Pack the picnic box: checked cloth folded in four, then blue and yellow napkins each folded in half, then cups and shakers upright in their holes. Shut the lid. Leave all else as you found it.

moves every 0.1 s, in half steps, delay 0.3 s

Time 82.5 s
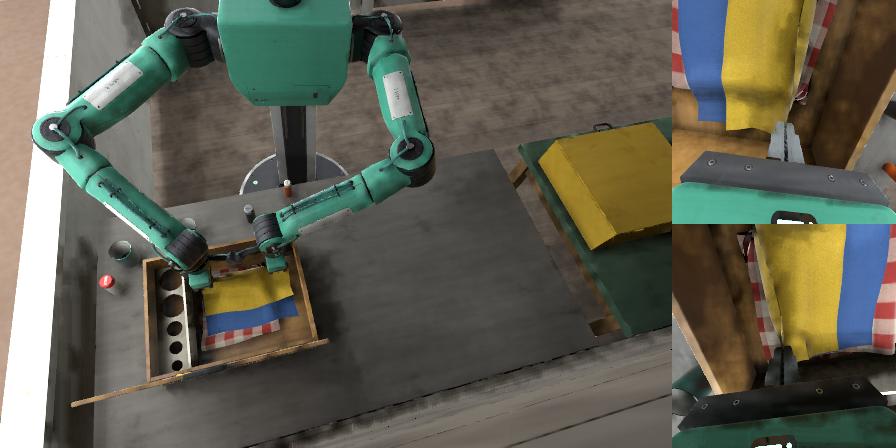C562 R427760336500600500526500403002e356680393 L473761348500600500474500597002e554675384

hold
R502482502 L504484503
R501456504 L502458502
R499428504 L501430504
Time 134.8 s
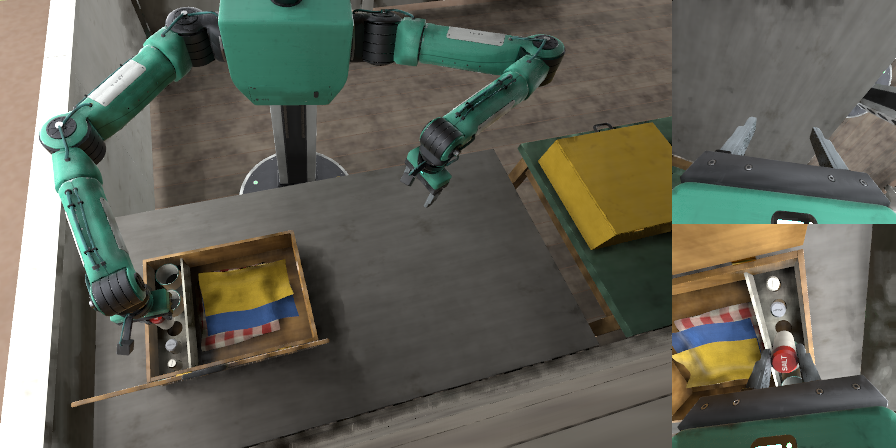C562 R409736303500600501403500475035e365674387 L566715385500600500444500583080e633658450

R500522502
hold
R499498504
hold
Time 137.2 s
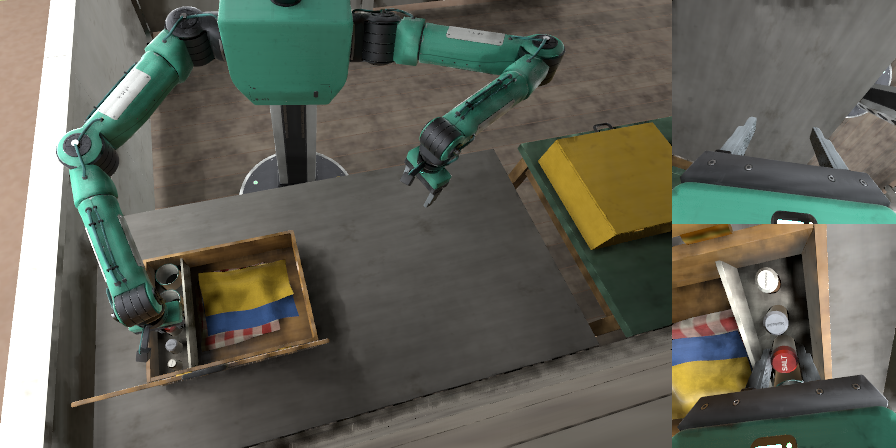C562 R409756303500600500403500475035e368685386 L566715385500600500444500583080e633658450

R500500502
hold
R500500502500500500510
R500500502500500500508
hold
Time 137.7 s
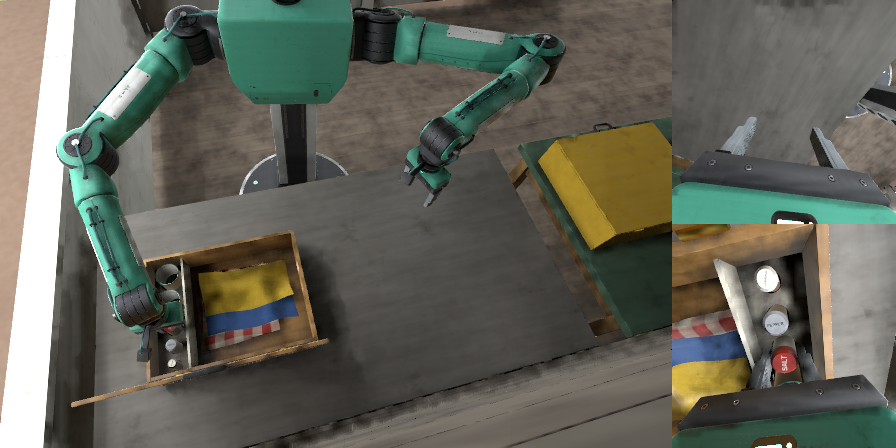C562 R409757303500600501403500475035e369685386 L566715385500600500444500583080e633657450

hold
R500484502
R500456502
R500426502
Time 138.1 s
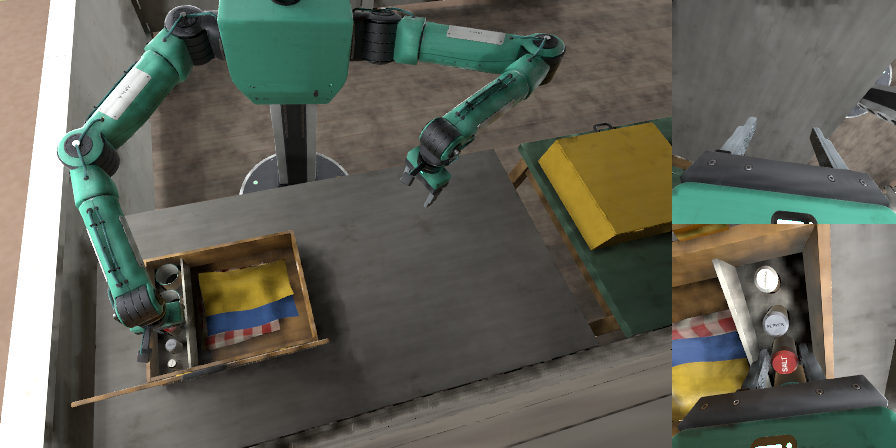C562 R409757303500600501403500475043e369685386 L566715385500600500444500583080e633657450

R500402500498498500500
R507392497497490504500e505448493
R520392493496474509500e521442486
R531394487496462513500e536446482
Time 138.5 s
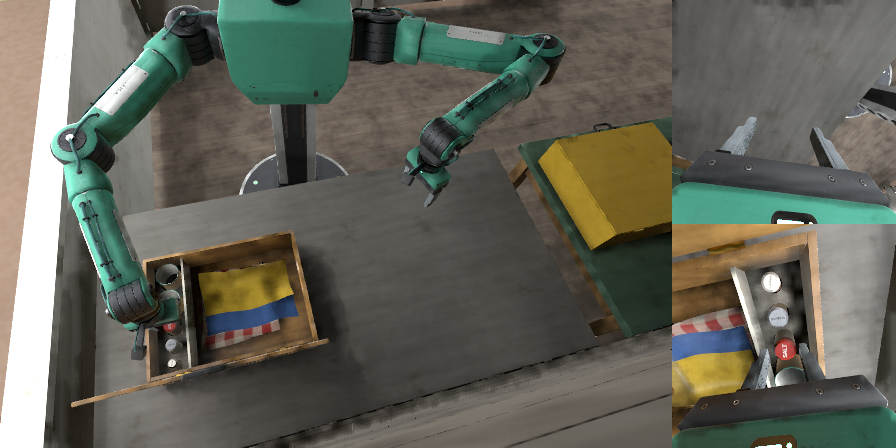C562 R409746303500600500403500475043e367682386 L566715385500600500444500583080e633657450

R535398484493456515500e542448479
R540398483491452515500e542450483
R538398481489452514500e539450489
R538400481487452514500e541448487
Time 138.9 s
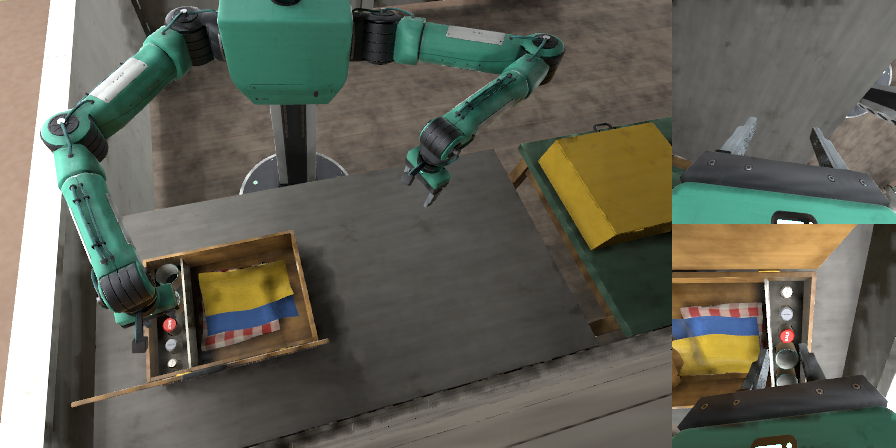C562 R414723301493600496411492455043e370670385 L566715385500600500444500583080e633658450

R543398477485450514500
R545402476483452513500
R548404472482452511500
R551404467482450509500
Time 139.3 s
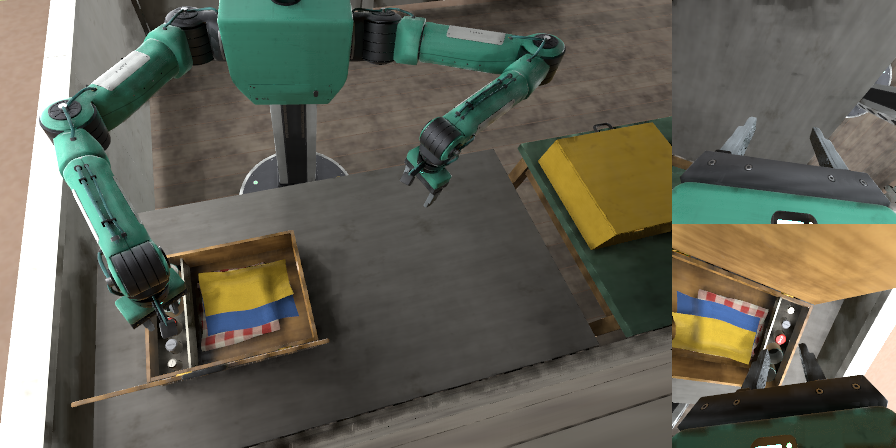C562 R422704297486598486431480431043e377658382 L566715385500600500444500583080e633657450

R554406463480448509500e541460499
R558410462477450506487
R560410458475450504500
R563412457475450502500
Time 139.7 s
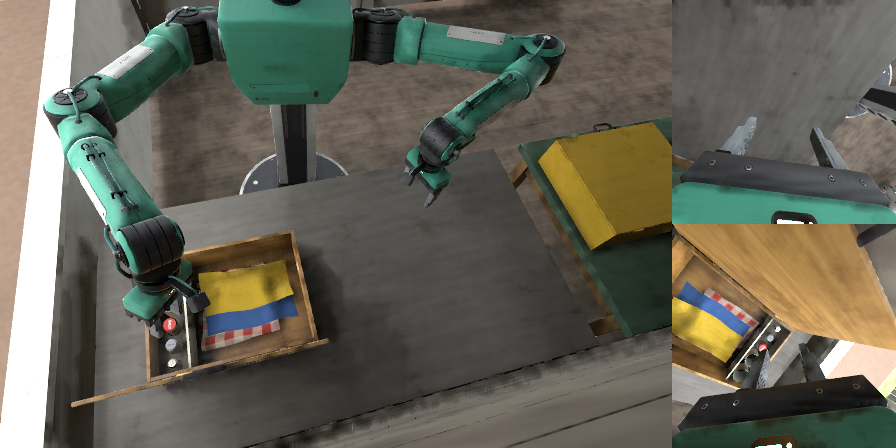C562 R434681289487593466467464413043e384649381 L566715385500600500444500583080e633657450

R563414455476450500500
R558424460478454498500
R546440470482462497500
R530460481489476496500
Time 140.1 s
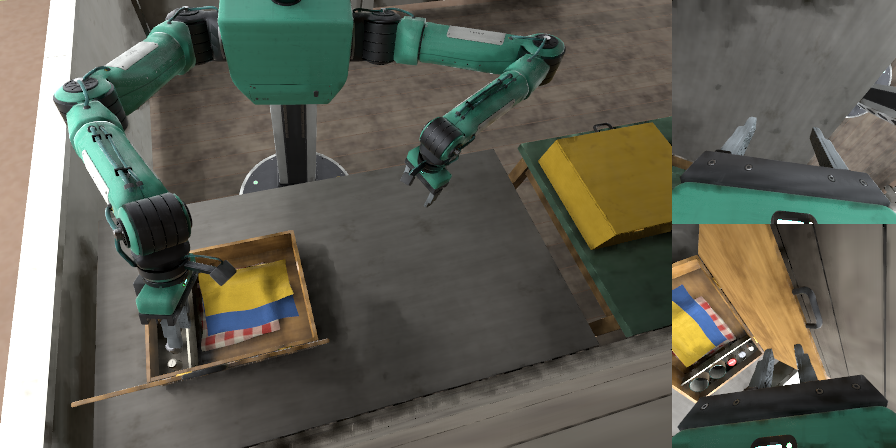C562 R448662280501585448501448415030e393642381 L566715385500600500444500583080e633658450

R512480492494490497500
hold
R497498504498500500500
hold
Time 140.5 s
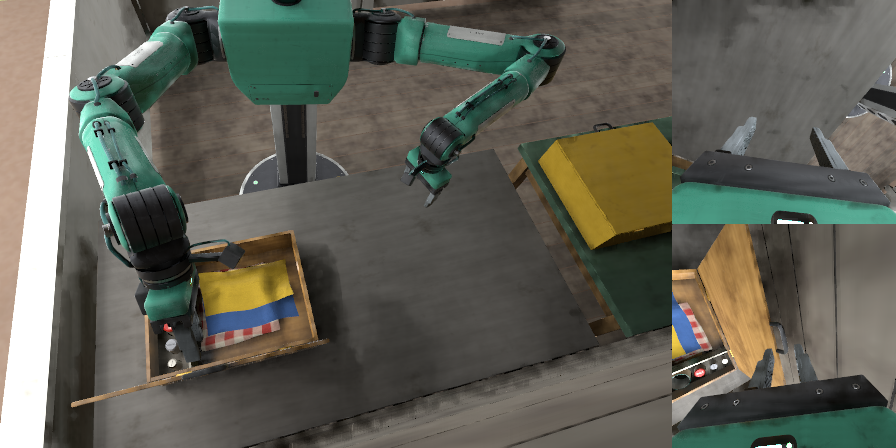C562 R457651273515580441520439423030e401640380 L566715385500600500444500583080e633658450

hold
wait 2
R493500505
hold
hold
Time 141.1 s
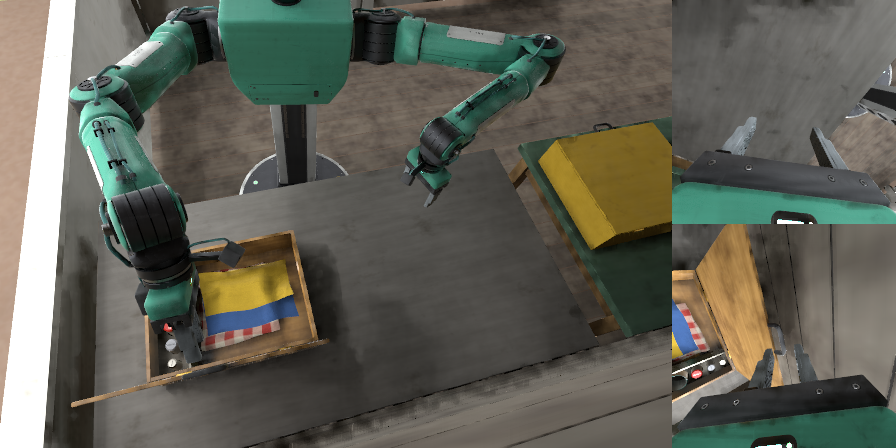C562 R457650273516579441520439424030e401640380 L566715385500600500444500583080e633658450

hold
hold
R499514492
R502532480e526512492
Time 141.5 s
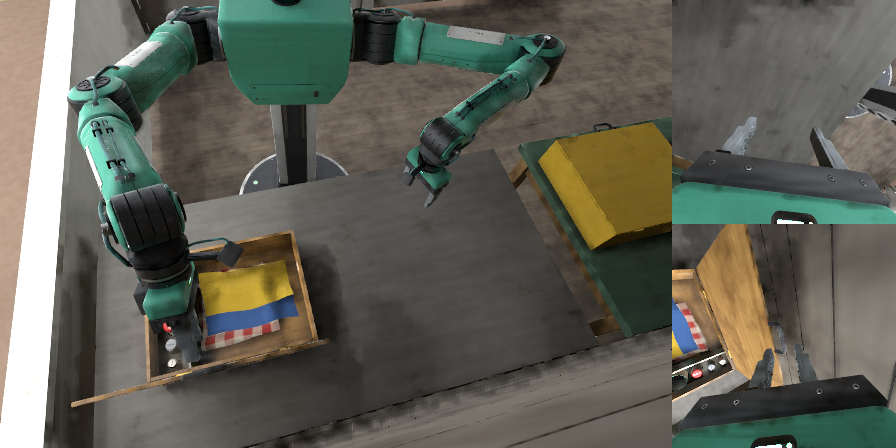C562 R457651273516579441520439424030e400640380 L566715385500600500444500583080e633658450

R505542474
R507538475
R504536478
R503530484
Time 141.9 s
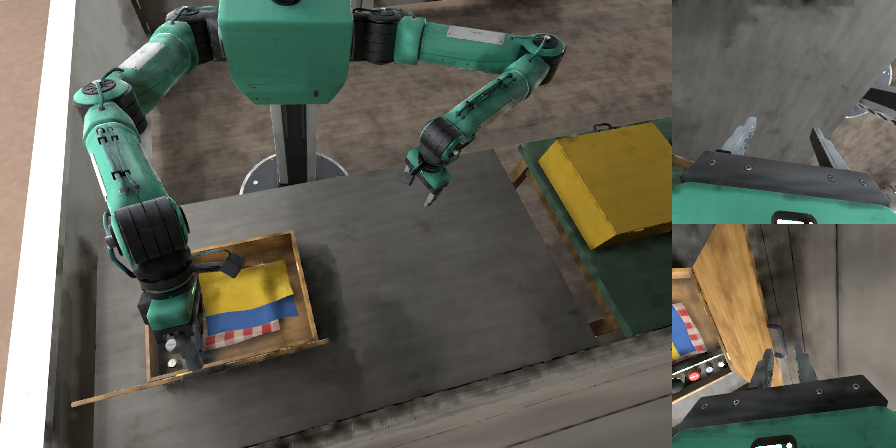C562 R457655270516579441520439424030e402641379 L566715385500600500444500583080e633658450

R499516492
R498504500
hold
hold
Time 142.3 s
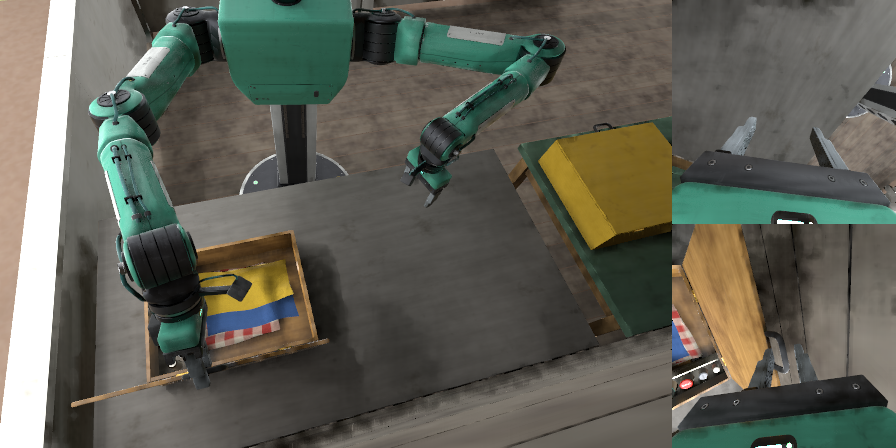C562 R459662265516579441520439423030e407645378 L566715385500600500444500583080e633657450

R497498504500498500495
hold
R497498504500500500495
R497498504500500500495
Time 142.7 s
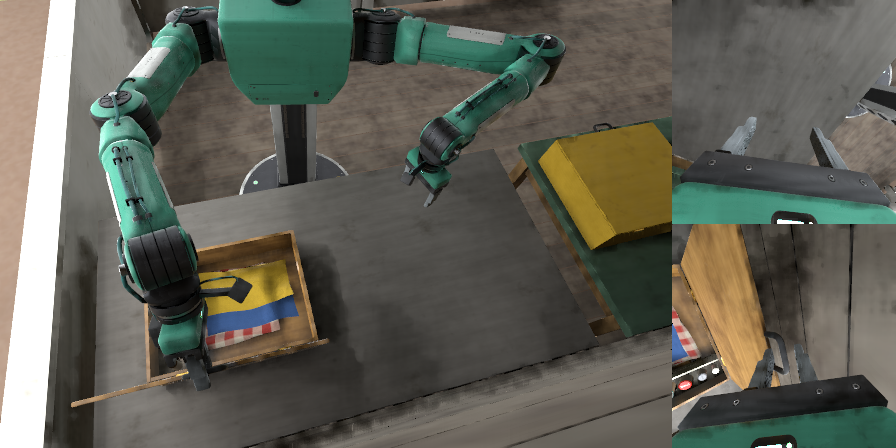C562 R459663265516579441520439424030e408646378 L566715385500600500444500583080e633657450

hold
R497498506498500500495
hold
R495498503500500500495
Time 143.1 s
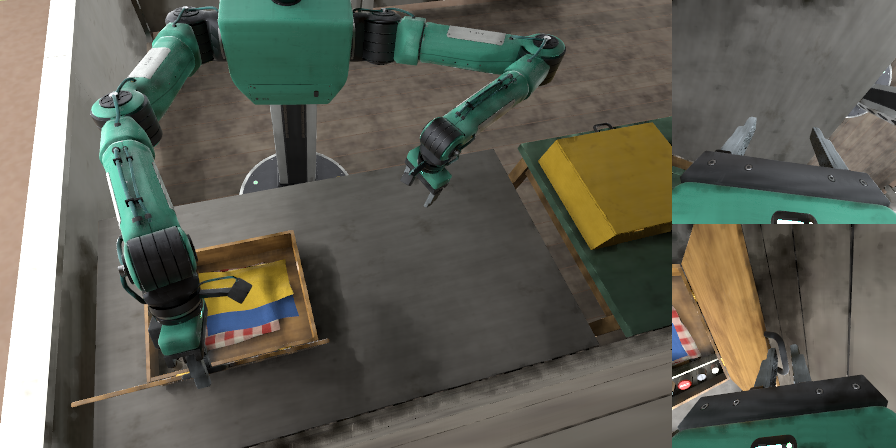C562 R459663265516579441521439424020e408646377 L566715385500600500444500583080e633657450

hold
R497498504500500500497
hold
hold
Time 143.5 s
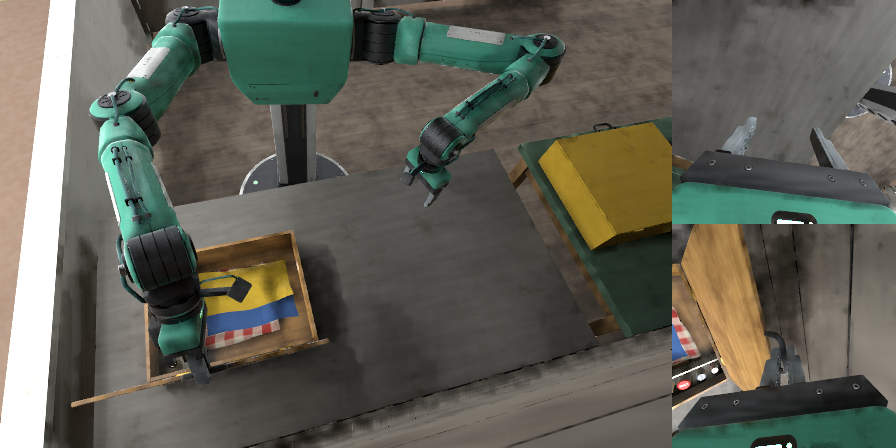C562 R459663265516579441521439424010e408646377 L566715385500600500444500583080e633657450

R497498508
R491494529500500500497
R484492556
R477494583e401496521
R472498601e396496526
